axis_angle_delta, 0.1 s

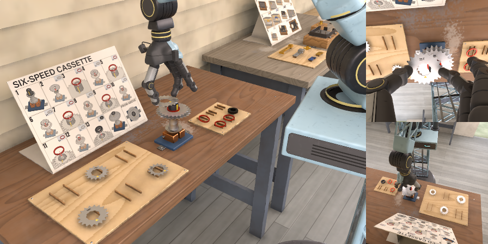R 598 69 174, -8 4 -100, -27 -96 -2, 57, tips 0 -44 175, 30 95 176, 0 36 177, -30 103 174. Camera 19 995 693, 42 -76 -50, -87 -49 0

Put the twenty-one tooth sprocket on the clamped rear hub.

position: -0.8 -2.1 -0.5; rotation: 0.04 0.22 -0.98 5.1; gripper: 4.2; thumb: 0.0 0.8 -0.1; index: 0.0 0.0 0.0; middle: 0.0 -1.0 -0.2; ring: 0.0 0.5 -0.4
